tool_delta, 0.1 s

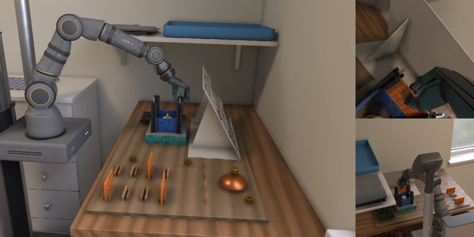R 24 382 1244, 1 100 -2, 100 -1 2, 2, tips 13 30 105, 20 45 105, 5 44 106. Base. Camera 1344, 1 34 94, 100 -3 0

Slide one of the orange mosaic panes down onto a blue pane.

R500500499500500500501t500499500i500501500m500501500
